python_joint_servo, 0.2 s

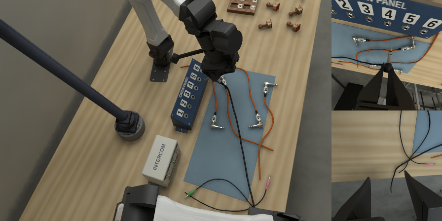R joints 0 23 77 79 88 1, 398 -293 122, 3 4 -100, 3 100 4, 75. L joints 32 -14 118 54 94 20, 278 159 116, 35 -13 -93, 21 98 -6, 12. Camera 319 -324 855, -21 42 -88, 97 17 -16
right.servo_j([-0.003, 0.398, 1.336, 1.373, 1.530, 0.025])
right.gripper.move(0.075)
left.servo_j([0.566, -0.247, 2.064, 0.948, 1.647, 0.354])
left.gripper.move(0.012)

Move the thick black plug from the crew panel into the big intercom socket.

left.servo_j([0.563, -0.133, 1.932, 0.995, 1.541, 0.347])
left.gripper.move(0.002)
